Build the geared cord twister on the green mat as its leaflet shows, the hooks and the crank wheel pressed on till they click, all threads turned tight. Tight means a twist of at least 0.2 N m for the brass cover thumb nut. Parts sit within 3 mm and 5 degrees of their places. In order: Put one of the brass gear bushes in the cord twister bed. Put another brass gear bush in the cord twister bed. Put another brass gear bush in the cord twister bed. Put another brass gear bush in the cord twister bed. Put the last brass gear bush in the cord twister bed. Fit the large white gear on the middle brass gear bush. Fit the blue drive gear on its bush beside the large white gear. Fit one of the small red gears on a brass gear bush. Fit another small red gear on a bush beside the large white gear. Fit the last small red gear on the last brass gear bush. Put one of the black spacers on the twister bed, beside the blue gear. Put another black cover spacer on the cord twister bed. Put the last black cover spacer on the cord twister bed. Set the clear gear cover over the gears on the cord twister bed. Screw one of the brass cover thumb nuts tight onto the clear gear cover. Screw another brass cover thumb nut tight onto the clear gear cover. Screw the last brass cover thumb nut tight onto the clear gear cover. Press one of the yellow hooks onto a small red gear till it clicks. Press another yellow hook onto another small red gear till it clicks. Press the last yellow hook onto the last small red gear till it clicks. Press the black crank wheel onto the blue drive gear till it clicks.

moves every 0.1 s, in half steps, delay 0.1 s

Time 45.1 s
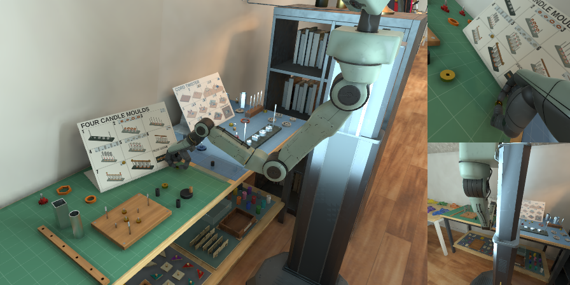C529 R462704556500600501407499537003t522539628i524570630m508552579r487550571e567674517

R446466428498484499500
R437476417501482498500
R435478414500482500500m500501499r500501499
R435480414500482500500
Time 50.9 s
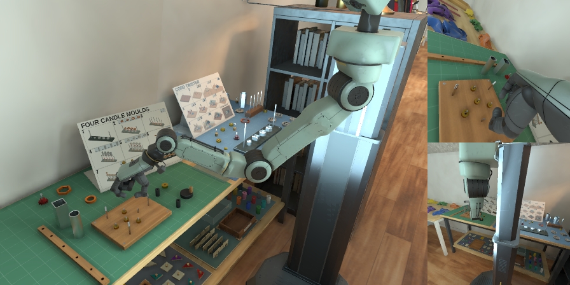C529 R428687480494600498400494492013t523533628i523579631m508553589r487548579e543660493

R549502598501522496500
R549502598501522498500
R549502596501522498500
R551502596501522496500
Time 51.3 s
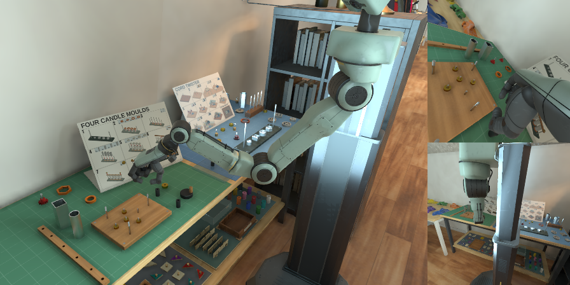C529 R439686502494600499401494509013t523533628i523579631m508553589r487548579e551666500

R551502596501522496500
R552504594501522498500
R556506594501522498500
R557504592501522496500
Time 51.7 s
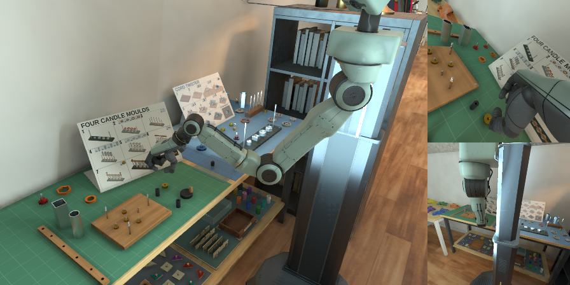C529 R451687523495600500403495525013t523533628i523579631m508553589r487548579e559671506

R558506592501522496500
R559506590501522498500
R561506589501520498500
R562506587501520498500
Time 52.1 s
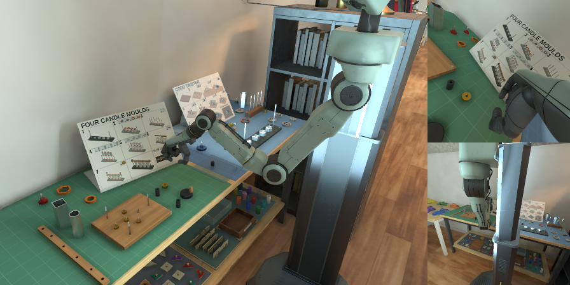C529 R464688543496600500409496541013t523533628i523579631m508553589r487548579e566675512

R565508586501522498500
R565508586501522498500
R565508584501522496500
R568508582501522496500
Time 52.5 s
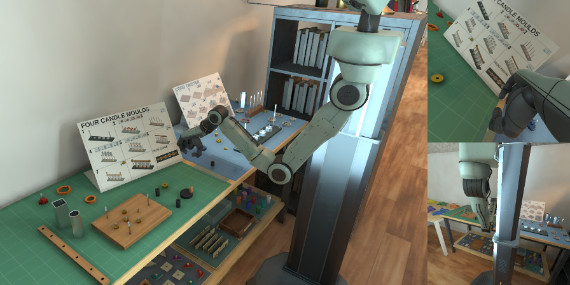C529 R478689563497600500417497555013t523533628i523579631m508553589r487548579e574677516

R570510581501522498500
R571510579501522498500
R571510579501520498500
R571510579501520498500
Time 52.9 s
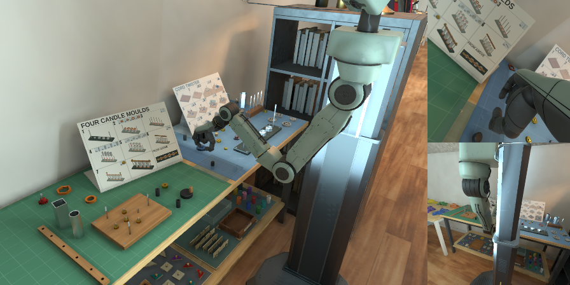C529 R494691581498600500427498569013t523533628i523579631m508553589r487548579e580679520

R568510580501522498500
R568510580501522498500
R567514576501522498500
R565518571501520498500
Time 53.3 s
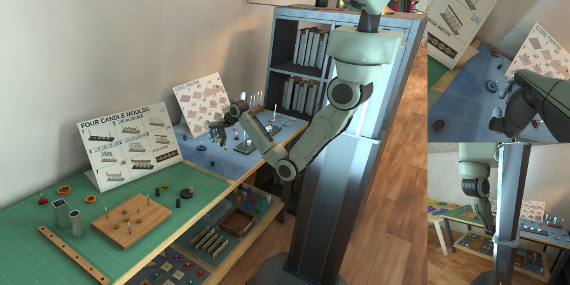C529 R509694599499600500439499579013t523533628i523579631m508553589r487548579e585679525

R549524554501514498500
R526532531500508500500
R511528512
R503514503502502499500
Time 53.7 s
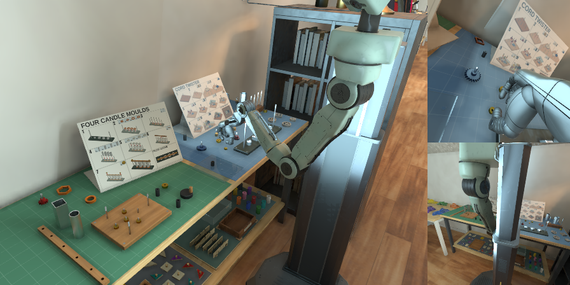C529 R520699611499600499448500586013t523533628i523579631m508553589r487548579e588679527

hold
hold
hold
R501512498
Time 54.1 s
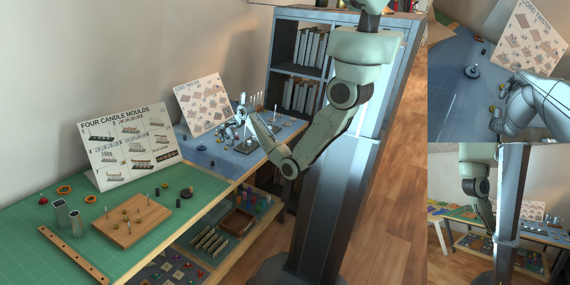C529 R520701611500600500449500586013t523533628i523579631m508553589r487548579e589680527

R501526498
R501530498
R502528499
R502522501
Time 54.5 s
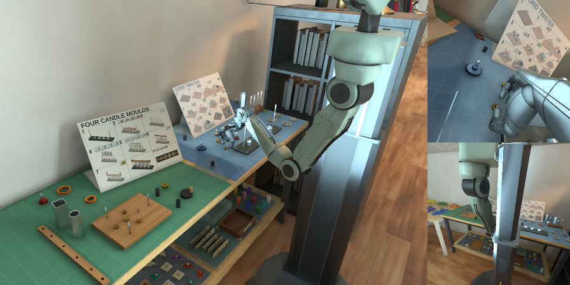C529 R520706611500600500449500586013t523533628i523579631m508553589r487548579e590681525

R500516500
R500512500
R500508500
R500506500
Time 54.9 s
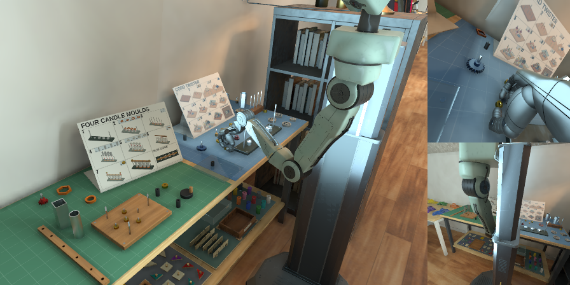C529 R521710611500600500449500586013t523533628i523579630m508553589r487548579e591681524

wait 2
Rt500501500i500500501
Rt499505500i500496501
Rt500505500
Ri500496501
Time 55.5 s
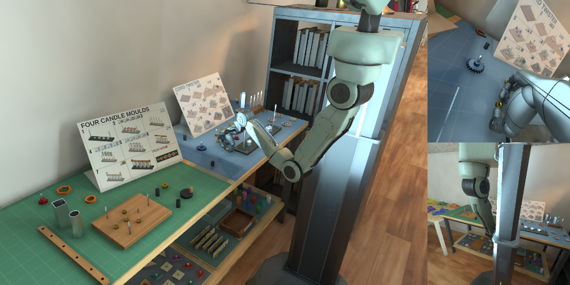C529 R521710611499600500449499586011t522535628i523578630m508553589r487548579e591681524

Ri500496501
Rt500501500i500496501
Rt500502501i501496501
Rt500499500i500499500
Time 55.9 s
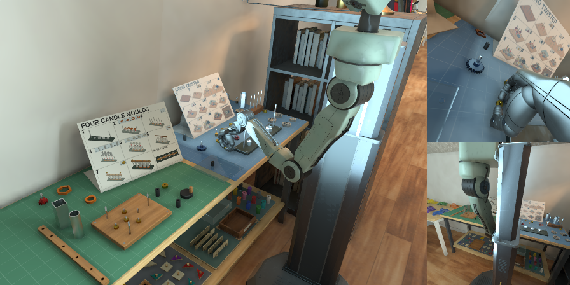C529 R520710611499600500449499586005t522538628i524572630m508553589r487548579e591681524

Rt500502498i500498499m500500498r500500498
Rt501504497i501496497m500500496r500500496
Rt501505498i501496498
R501500498t501506498i501495498m500500496r500500496
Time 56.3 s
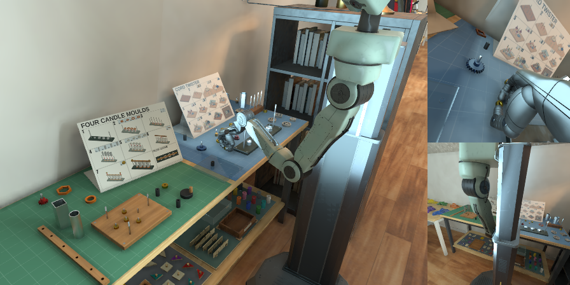C529 R520710611499600500449499586004t522539628i524571629m508553587r487548577e591681524

R501496498i500495499m500500496r500500497
R501488498m500500496r500500497
R499480498i501494498m500500496r500501497
R496468493t500506498m500500496r500501497
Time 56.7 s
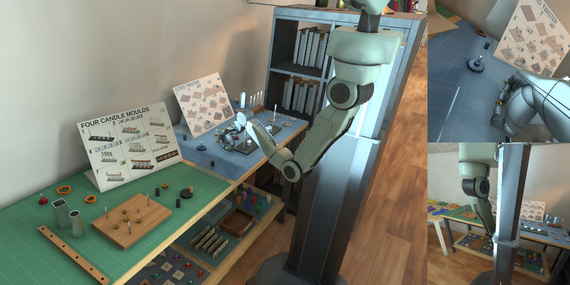C529 R521709611500600500449500586003t523540628i524571630m508553582r487548573e591681524

R488458484
R471462458500496500500m500501497r500501497
R454474430500494500500
R448484416500492500500
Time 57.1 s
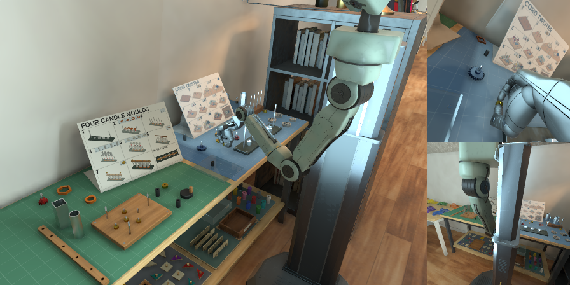C529 R517701606499600500448499585003t522540628i524571630m508553577r487550569e589681524

R444488413498492499500t501506498i501494497r500502499
R444490415498492499500
R443492417498492499500
R443490417498494499500
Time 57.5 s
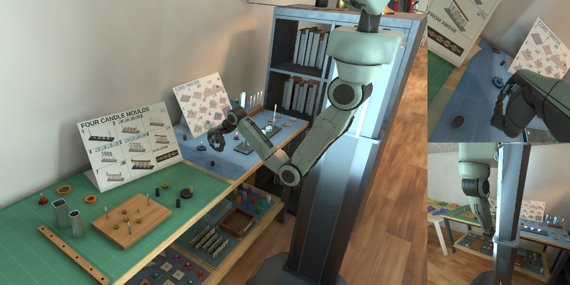C529 R505698587500600501443499582003t522540628i524571630m508554576r487552567e586681518

R444490415500494500500
R444490415499492502500
R444490415498492501500
R444490415498492499500
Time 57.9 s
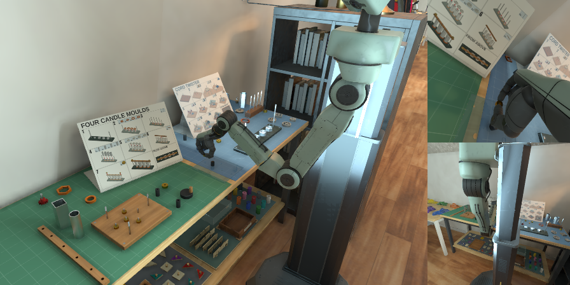C529 R492696568500600501439499579003t522540628i524571630m508554576r487552567e581681513

R444490415498492499500
R444490415500492500500
R444490415500492500500
R446490415498492501500
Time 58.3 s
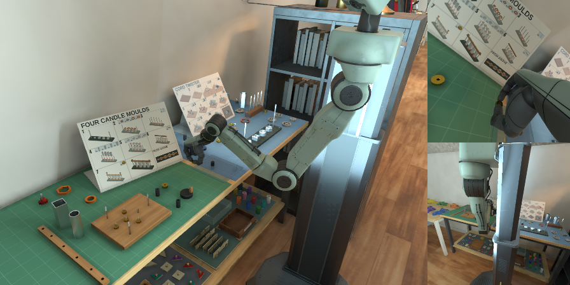C529 R479694549500600501435500576003t522540628i524571630m508554576r487552567e574679508

R443490417498492501500
R444490415500492500500
R444490415500492500500
R446490415499494502500
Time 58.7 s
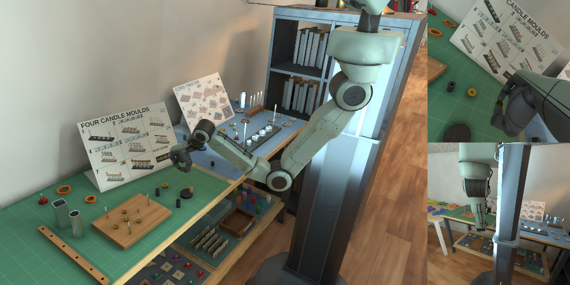C529 R467691530500600501430500572003t522540628i524571630m508554576r487552567e566676502

R446490415498492501500
R444490415498492499500
R444488415500492500500
R444488415499492502500
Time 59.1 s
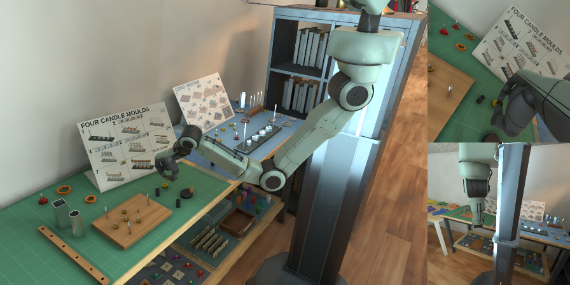C529 R454689511501600500427500568003t522540628i524571630m508554576r487552567e556670495

R444490415499492502500
R444492415499494502500
R445500417499494502500
R451516425499492502500
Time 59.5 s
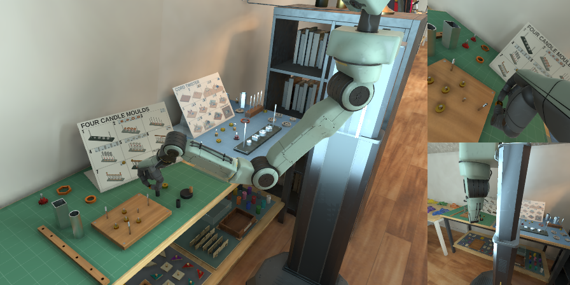C529 R442687492501600501423500564003t522540628i524571630m508554576r487552567e546662487

R460530438499494502500
R475538464
R492538485498498501500
R498524499
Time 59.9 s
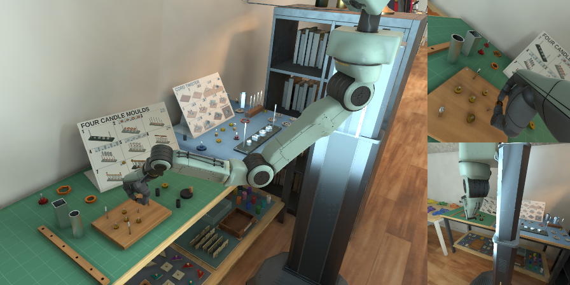C529 R433693478501600501421500561003t522540628i524571630m508554576r487552567e541656481

hold
R501500502499500502500
hold
R500500500
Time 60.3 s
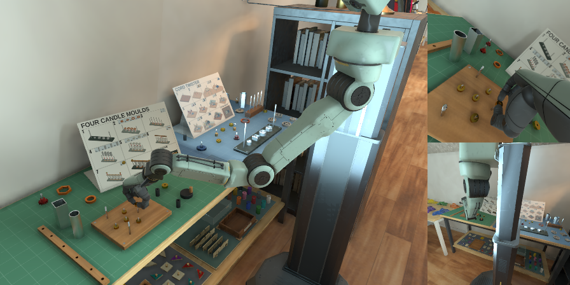C529 R432696478500600500420500560003t522540628i524571630m508554576r487552567e542657481

R500504500499500502500
R502508499499500504500
R502510499496500505500
R502510499
